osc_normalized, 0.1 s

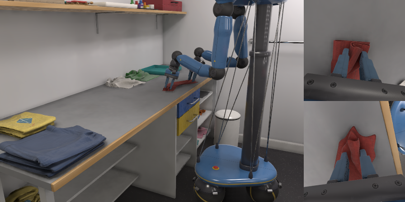R 383 -160 826, 26 -6 -96, -94 23 -27, 27. L 452 137 827, 26 7 -96, 93 24 27, 27. Base. Camera -278 1806 1273, 44 -85 -29, -89 -45 -2

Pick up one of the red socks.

[0.004, -0.002, -0.002, 0.013, 0.073, 0.000, 0.21, 0.003, 0.001, -0.003, -0.020, 0.072, 0.000, 0.20, 0.000, 0.000, 0.000]
